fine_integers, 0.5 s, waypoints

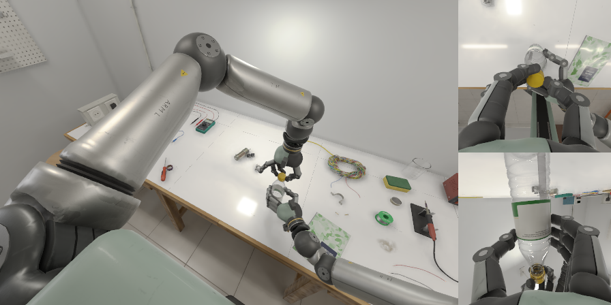R 592 69 116, 76 62 -22, -63 77 -1, 49, tips 0 -35 144, 23 31 146, 0 31 146, -23 30 146. L 595 74 219, 0 1 -100, -8 -100 -1, 24, tips 0 23 143, 23 0 144, 0 -19 146, -23 -78 145. Camera 127 40 769, 61 35 -71, 49 -87 0
59206,6887,11626,-6172,17111,4840,4856,0,-3500,14422,2303,3144,14613,0,3126,14562,-2303,3044,14642,59506,7439,21861,-31315,1236,-20,2402,0,2263,14338,2303,1,14419,0,-1910,14648,-2303,-7758,14471

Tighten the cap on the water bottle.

59072,6852,11239,-6325,17139,4959,3394,0,-399,13523,2303,1365,14138,0,1122,13885,-2303,1535,14304,59528,7427,22066,-31348,1453,-71,2857,0,2608,14390,2303,-325,14387,0,-2188,14634,-2303,-7862,14417
